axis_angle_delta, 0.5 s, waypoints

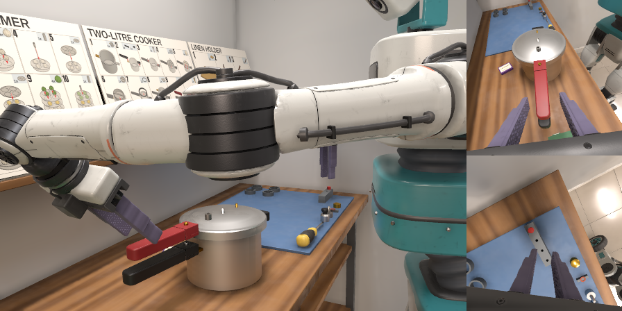R 246 -667 100, 0 2 -100, -68 73 1, 28. L 526 193 178, -24 -66 -71, -94 34 0, 60. Base. Camera 194 789 412, 26 -95 -16, -97 -26 -3

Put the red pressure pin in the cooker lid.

right position: -0.2 -5.5 0.4; rotation: -0.22 0.10 -0.97 5.0
left position: 0.0 0.0 0.0
base: 0.0 0.0 0.0
